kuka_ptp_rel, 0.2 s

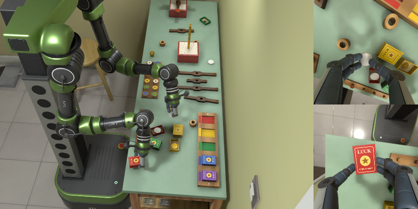R joints -2 -15 121 -42 -102 -115, 336 -287 814, -17 -4 -98, -22 98 0, 43, tips 0 -30 145, 12 30 147, -12 30 147. L joints -24 5 104 27 -80 138, 477 -9 834, 0 1 -100, 36 -93 -1, 15, tips 0 16 145, 12 -17 147, -12 -16 147. Torso joints 610. Base. Camera 481 -1127 2259, -5 63 -77, 100 7 0

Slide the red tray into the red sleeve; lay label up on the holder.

R: GRIP(28.7)
L: PTP_REL {A1 -4.92, A2 6.14, A3 -8.73, A4 1.44, A5 1.13, A6 -3.44}
L: GRIP(0.0)
